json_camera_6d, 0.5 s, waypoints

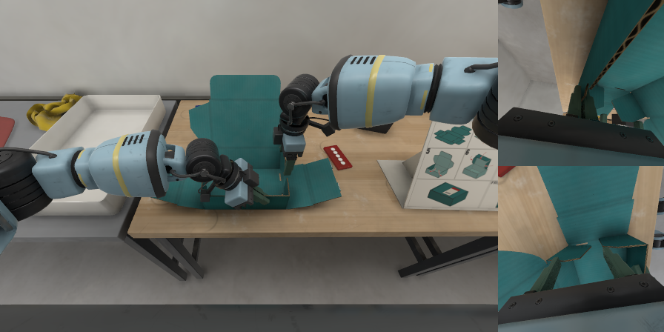R 108 -19 574, 0 62 78, 2 78 -62, 79. L 40 88 522, 65 48 59, 0 -77 64, 3. Base. Head 0 50. Camera 1318, 0 -64 -76
{"right": {"position": [0.108, -0.019, 0.574], "rotation": [1.000, -0.014, 0.010, 0.017, 0.785, -0.620], "gripper": 0.079}, "left": {"position": [0.040, 0.088, 0.522], "rotation": [-0.763, 0.414, 0.496, -0.005, -0.772, 0.636], "gripper": 0.003}, "base": [0.000, 0.000, 0.000], "head": [-0.001, 0.873]}

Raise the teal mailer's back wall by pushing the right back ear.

{"right": {"position": [0.109, 0.016, 0.570], "rotation": [1.000, -0.021, 0.012, 0.023, 0.762, -0.647], "gripper": 0.063}, "left": {"position": [0.040, 0.094, 0.531], "rotation": [-0.768, 0.420, 0.484, -0.015, -0.766, 0.642], "gripper": 0.000}, "base": [0.000, 0.000, 0.000], "head": [-0.001, 0.872]}
